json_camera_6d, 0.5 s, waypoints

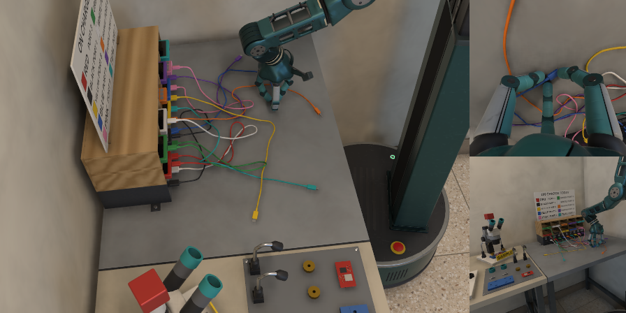R 108 -162 1449, 0 64 77, -86 40 -33, 21, tips 0 -15 152, 24 14 153, -12 7 152. Base. Camera 1058, -6 -62 -78
{"arm": {"position": [0.108, -0.162, 1.449], "rotation": [0.517, 0.656, -0.550, -0.856, 0.399, -0.330], "gripper": 0.021, "thumb": [0.000, -0.015, 0.152], "index": [0.024, 0.014, 0.153], "middle": [-0.012, 0.007, 0.152]}, "base": [0.000, 0.000, 0.000]}

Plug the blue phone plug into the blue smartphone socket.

{"arm": {"position": [0.108, -0.159, 1.452], "rotation": [0.517, 0.657, -0.548, -0.856, 0.400, -0.328], "gripper": 0.021, "thumb": [0.000, -0.015, 0.152], "index": [0.022, 0.013, 0.152], "middle": [-0.012, 0.008, 0.152]}, "base": [0.000, 0.000, 0.000]}
